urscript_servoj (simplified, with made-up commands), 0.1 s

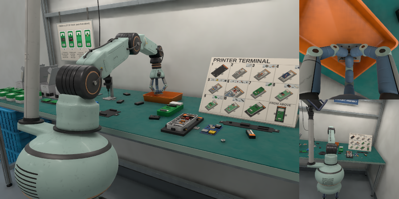R joints -9 56 40 -7 80 -88, 629 82 844, -10 -11 -99, -16 98 -10, 6, tips 0 -11 133, 10 6 133, -9 6 133. Torso joints 191. Base. Camera -577 -651 1172, 81 54 -25, 55 -84 -4
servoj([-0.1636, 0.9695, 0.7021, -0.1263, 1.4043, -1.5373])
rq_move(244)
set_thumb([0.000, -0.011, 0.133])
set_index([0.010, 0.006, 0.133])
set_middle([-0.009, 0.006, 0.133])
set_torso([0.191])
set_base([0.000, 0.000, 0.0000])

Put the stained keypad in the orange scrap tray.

servoj([-0.1625, 0.9892, 0.7261, -0.1273, 1.3599, -1.5327])
rq_move(255)
set_thumb([0.000, -0.007, 0.130])
set_index([0.004, 0.003, 0.129])
set_middle([-0.003, 0.003, 0.129])
